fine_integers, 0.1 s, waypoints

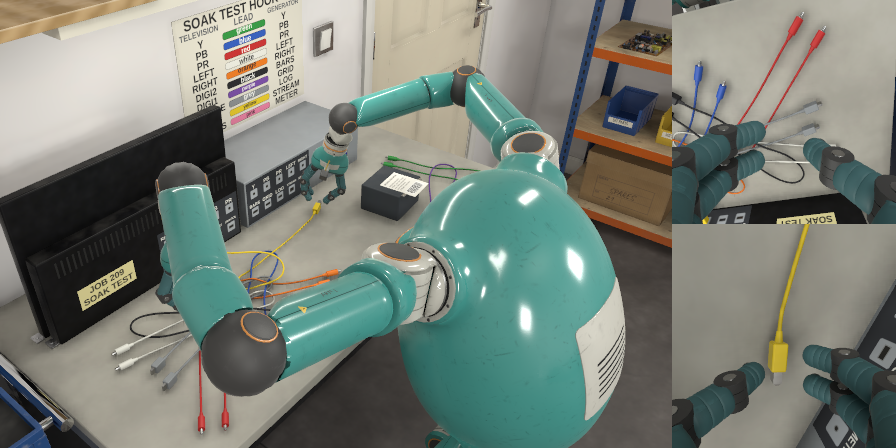R 560 -175 905, 27 8 -96, 83 49 28, 26, tips 0 -22 145, 12 21 147, -12 21 147. L 343 394 1069, 12 -4 -99, 25 97 -1, 26, tips 0 22 146, 12 -21 147, -12 -21 147. Base. Camera -340 873 1785, 51 -64 -57, -78 -63 1
55958,-17457,90504,14683,25364,3132,2639,0,-2232,14543,1152,2126,14699,-1151,2108,14671,34282,39391,106881,3724,29962,-375,2632,0,2236,14550,1151,-2102,14669,-1152,-2110,14661,0,0,0

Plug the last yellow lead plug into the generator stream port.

56008,-17467,90537,15273,24855,3388,2597,0,-2408,14583,1151,2147,14695,-1152,2173,14670,34342,39356,106870,3724,29966,-370,2677,0,2312,14542,1152,-2091,14674,-1151,-2151,14684,42,43,0
